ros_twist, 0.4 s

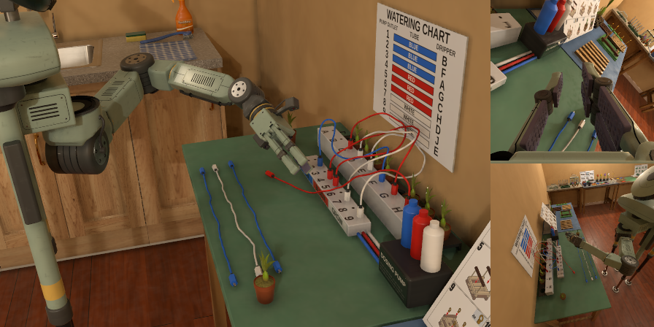R 649 -265 188, 8 -92 -38, -76 -30 58, 24. Base. Camera 133 -1215 720, 34 83 -44, 91 -41 -6

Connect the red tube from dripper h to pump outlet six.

twist: {linear: {x: -0.078, y: 0.202, z: 0.084}, angular: {x: 0.49, y: 0.11, z: -0.51}}
gripper: {position: 0.024}
cmd_vel: {linear: {x: 0.000, y: 0.000}, angular: {z: 0.000}}
